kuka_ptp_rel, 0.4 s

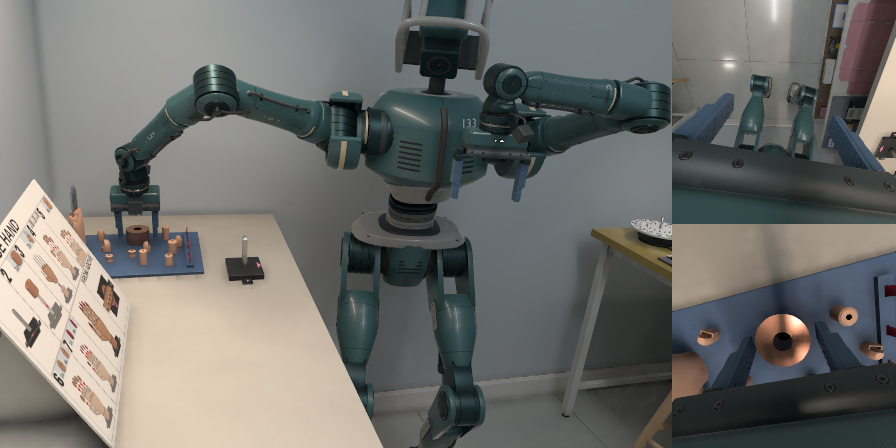R joints 124 52 105 87 49 43 50, 22 -699 37, -22 -4 -97, -20 98 0, 70. L joints 117 25 -88 109 -63 95 -94, 349 44 281, 0 0 -100, 0 -100 0, 110. Torso joints 350. Base. Camera 1390 -327 586, -94 8 -34, 6 100 7

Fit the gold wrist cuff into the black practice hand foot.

R: PTP_REL {A1 -0.12, A2 0.12, A3 0.19, A4 -0.10, A5 -0.04, A6 -0.09, A7 0.10}
R: GRIP(45.0)
